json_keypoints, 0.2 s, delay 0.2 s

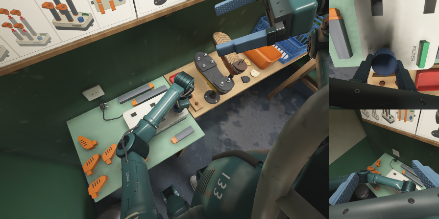R 359 -76 594, 47 72 -51, 83 -56 -4, 110. L 443 -78 103, 1 0 -100, 98 -20 1, 45. Base. Camera 169 149 797, 37 -21 -90, -45 -89 2
{"right": {"points": [303.3, -162.2, 655.1, 305.7, -39.3, 595.9, 413.1, -112.4, 591.1]}, "left": {"points": [441.1, -77.7, 223.3, 474.4, -84.0, 103.7, 411.1, -71.2, 102.9]}, "base": [0.0, 0.0, 0.000]}

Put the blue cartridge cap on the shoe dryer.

{"right": {"points": [303.3, -162.1, 655.2, 305.7, -39.2, 595.9, 413.1, -112.3, 591.2]}, "left": {"points": [442.1, -78.1, 213.7, 469.1, -83.2, 94.0, 418.4, -73.0, 93.3]}, "base": [-0.1, -0.2, 0.000]}
